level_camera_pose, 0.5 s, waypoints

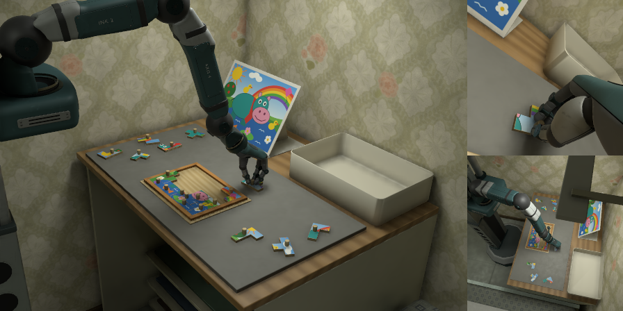R 72 812 1440, 0 100 0, 92 0 38, 4, tips 15 35 124, 22 55 126, 4 54 125. Camera 850, 1 45 89, 100 -2 0
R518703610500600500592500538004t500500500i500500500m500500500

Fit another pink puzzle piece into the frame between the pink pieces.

R505693600500600500593500537000t500506498i500496499m500499499
